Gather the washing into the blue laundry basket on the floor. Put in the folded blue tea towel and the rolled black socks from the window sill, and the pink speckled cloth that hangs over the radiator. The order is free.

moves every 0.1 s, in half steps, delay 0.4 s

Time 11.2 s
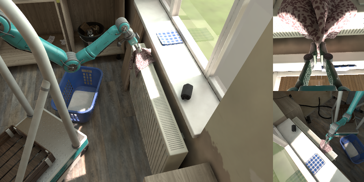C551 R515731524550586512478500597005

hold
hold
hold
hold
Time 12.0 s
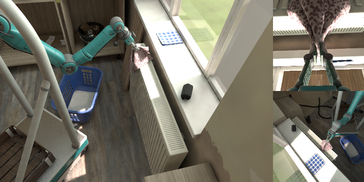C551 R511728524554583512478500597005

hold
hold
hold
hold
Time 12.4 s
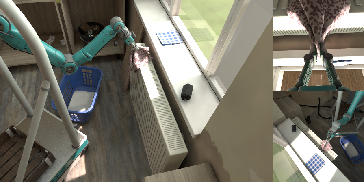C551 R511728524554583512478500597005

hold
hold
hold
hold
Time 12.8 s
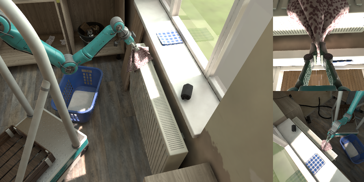C551 R511728524554583512478500597005

hold
hold
hold
hold
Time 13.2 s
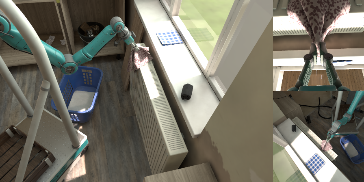C551 R511728524554583512478500597005

hold
hold
hold
hold
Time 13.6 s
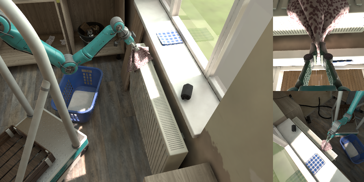C551 R511728524554583512478500597005

hold
hold
hold
hold
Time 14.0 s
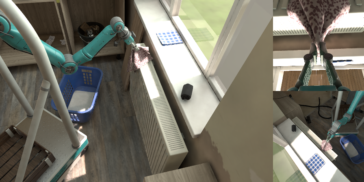C551 R511728524554583512478500597005

hold
hold
hold
hold
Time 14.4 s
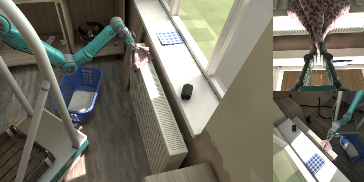C551 R511728524554583512478500597005

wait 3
R482502501501498496500
R460504503503496492500
R439510509506494489500
R425518518507492487500
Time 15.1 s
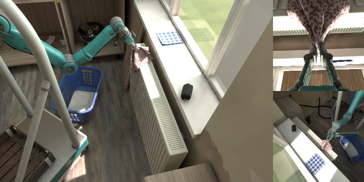C551 R511728524554583512478500597005

R408528529509488486500
R395536539507482487500
R392542544506480489500
R395546547506480492500
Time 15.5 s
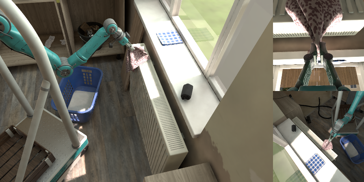C551 R501730526559579517474499597005

R398550550506478494500
R398554550504478496500
R399558549506478497500
R401562547504478499500
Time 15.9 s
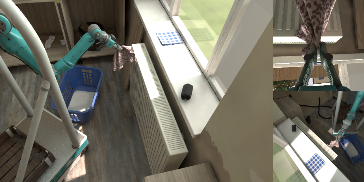C551 R479738535563572528462497593005

R399564543503476500500
R401566539503476500500
R401568533501476501500
R398570530500478503500
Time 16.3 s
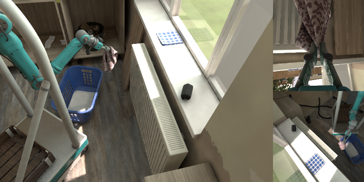C551 R456751546560569540448496585005

R398572525500478503500
R401574519500476503500
R399574512500476503500
R398576505499478504500
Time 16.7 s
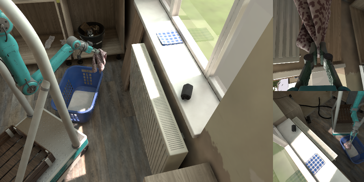C551 R434766555553569550435496575005

R400578498499478504500
R402582492499478504500
R404584485499478504500
R408586478497478506500
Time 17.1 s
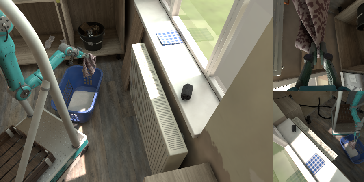C551 R412782559543570557423495564005

R414590472496480507500
R420594470494482506500
R428600467494482506500
R438606466491484506500
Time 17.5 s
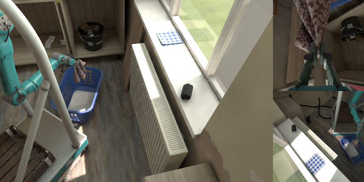C551 R390800557532572562414494551005

R454614470489488506500
R469620477489492506500
R483622486486496506500
R494622494483500506500
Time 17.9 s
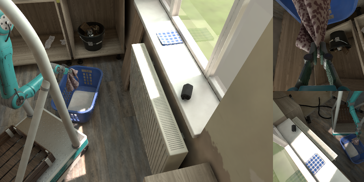C551 R373821550521576562409493540005

R499624499480500508500
R500622497479500507500
R501614496476500507500
R500606494476500507500
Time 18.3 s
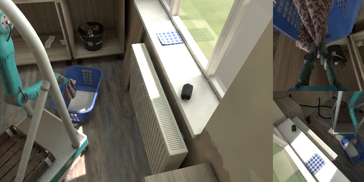C551 R367848547516582555407493537005

R499594493474502508500
R497580489473502507500
R497560486475500505500
R496538484480500506500
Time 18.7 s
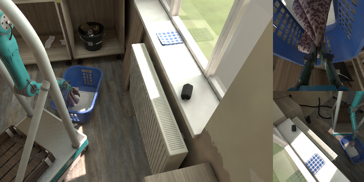C551 R368875546511590542408494538005

R497520489486500506540
R499508493491500503540
R500500497497500500540
R499498499500500500540
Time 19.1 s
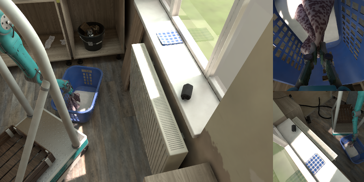C551 R367892545507597525408497540005

R500496500500500500540
R500496500500500500526
hold
hold
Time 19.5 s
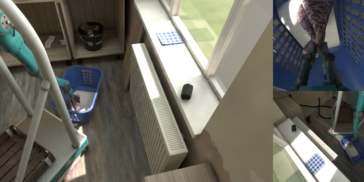C551 R367894543506598520408497540019

hold
hold
hold
hold
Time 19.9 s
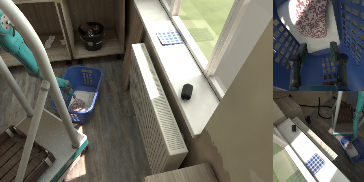C551 R367894544506598520408497540053

hold
hold
hold
hold
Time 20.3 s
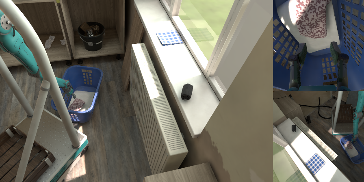C551 R367894544506598520408497540053

R501496499
hold
hold
hold
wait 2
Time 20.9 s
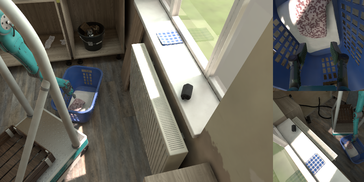C551 R367893544506598520408497540053

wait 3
R504486507506494497500
R508470517513488493500
R515450527517486489500
R525432540518486487500
R536414551520486486500
R546402558520486483500
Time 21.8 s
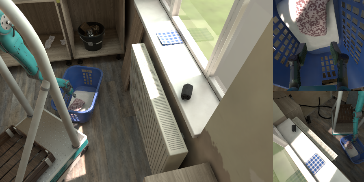C551 R367892545506597523407497537053

R555398558519488482500
R560398558517490483500
R563400556516492482500
R566400553513494482500
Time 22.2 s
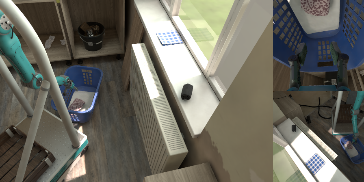C551 R374876554513592537404502527053

R570400551513496482500
R575402547511496483460
R577402542510498482460
R579402537509500480460
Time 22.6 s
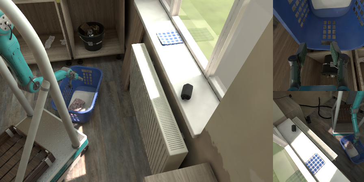C551 R387854566521585548403513520053

R580404533507500482500
R582406529506500480500
R583404525504500482460
R585404520504502482470
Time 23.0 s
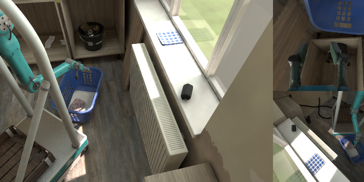C551 R403832576530578555405524519053

R586406513504502482500
R586406511504502482500
R588404506502504482500
R589404502502504482500
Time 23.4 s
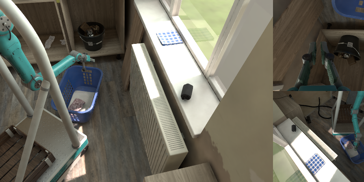C551 R422812582540571558409536520000

R588406498502504482500
R589406494499506482500
R589406488497506483500
R588408484497506483500
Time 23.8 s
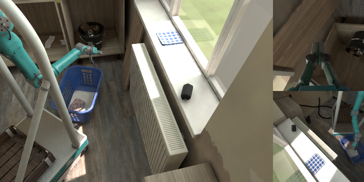C551 R441791585551563559415547522000

R589408479496506482500
R589408477496506482500
R588410472494506483500
R588412470493506484500
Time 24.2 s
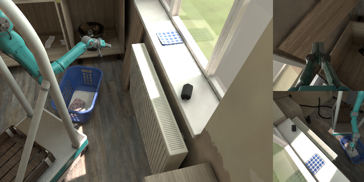C551 R463768582561556556424560525000

R591414467490506484500
R591416464489506486500
R592418462487506487500
R594420461485506487500
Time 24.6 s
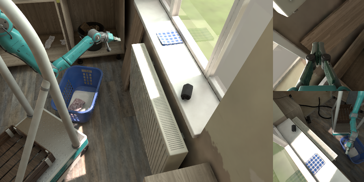C551 R482749577570550551433570524000

R595422457483506489500
R598426457482506493500
R599432458480506494500
R601436460477504497500
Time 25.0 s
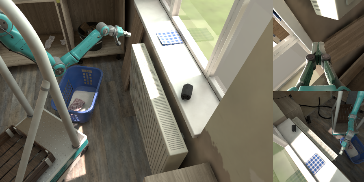C551 R500733570576547544440578520000

R605444461473504501500
R603450465472502505500
R591462472472500508500
R575474479476500510500
